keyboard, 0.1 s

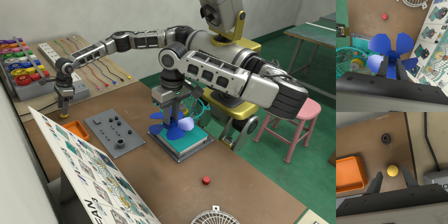R -476 671 869, -23 96 -18, -62 0 78, 54. L 19 468 568, 0 100 0, -78 0 -62, 21. Base. Camera 718, 1 62 79, 100 -2 0

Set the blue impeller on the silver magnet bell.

L> d7 r6 w23 x21
